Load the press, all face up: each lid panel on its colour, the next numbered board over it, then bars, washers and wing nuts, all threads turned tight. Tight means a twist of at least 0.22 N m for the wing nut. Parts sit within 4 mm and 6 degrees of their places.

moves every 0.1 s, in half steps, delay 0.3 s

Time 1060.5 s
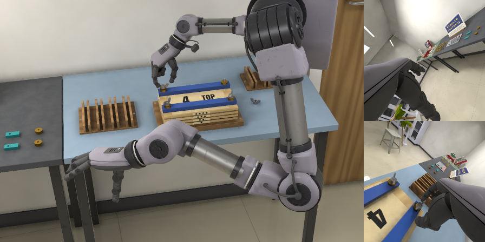C535 R477781703499600500408499462025t515520624i523575626m505543574r489540566l473537559e571713684 L443734515456589485585536462096t515512623i526395624m505394625r484394622l460398603e561721496

R530502507500484500500i499494499
R530500493501484499500i499492499
R524500481501482499500i499492500
R517502472499482499500i499493500
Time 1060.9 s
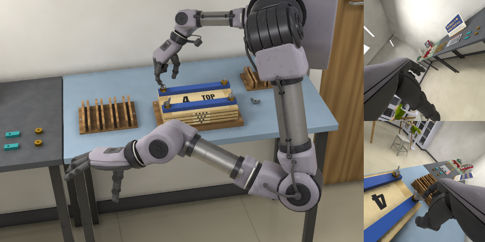C535 R479781708499600500413499451027t515520624i524581626m505543574r489540566l473537559e569710689 L443734515456589485585536462096t515512623i526395624m505394625r484394622l460398603e561721496

R508502466499482499500
R498502465499484499500
R483502469500484500500i500503500
R469500478500482500500i500505500
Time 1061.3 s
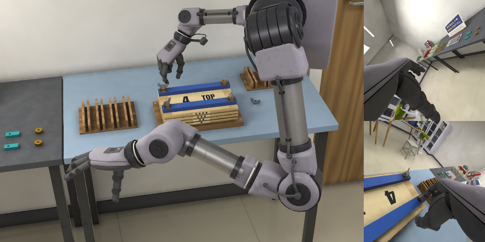C535 R484780707499600501419499441023t515519624i523573625m505543574r489540566l473537559e572709690 L443734515456589485585536462096t515512623i526395624m505394625r484394622l460398603e561721496

R460500495500482500500i500506501
R461502515500484500500i500506501
R469502526500484500500i500506501
R479500530500484500500
